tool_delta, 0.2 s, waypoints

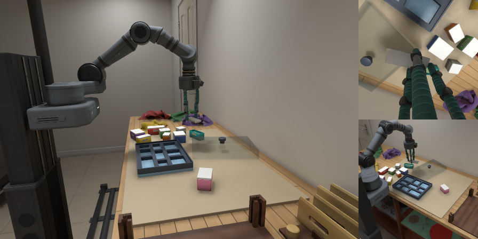R 47 235 1065, 0 100 -1, -100 0 4, 42. Base. Camera 396, -1 23 97, 100 3 0

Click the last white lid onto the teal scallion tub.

R420505545501499492492 B500499500
